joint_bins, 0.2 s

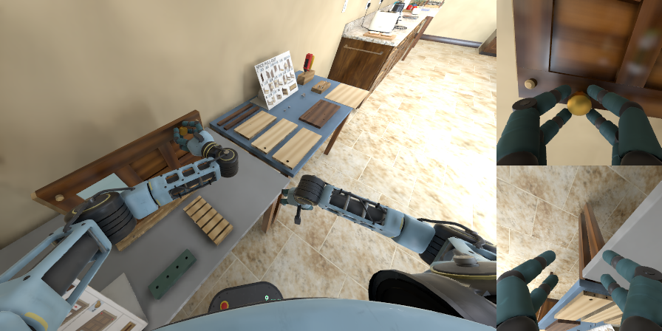R joints 16 54 -46 122 28 -84 -13, 413 -248 857, 32 -13 -94, 39 92 1, 59, tips 19 -38 131, 19 38 131, -19 38 131, -19 -38 131. L joints 60 12 -81 81 -29 -106 13, 624 139 1091, 77 64 0, -63 76 -17, 19, tips 18 18 131, 19 -18 131, -19 -18 132, -19 18 131. Torso joints 766. Base. Camera 130 -13 1462, 63 -10 -77, -16 -99 0

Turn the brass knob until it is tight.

128 128 128 128 128 128 128 136 128 128 128 128 128 128 128 128 128 128 128 128 116 125 144 128 111 134 196 45 128 128 128 128 128 128 128 128 128 128 128 128 128 128 128 128
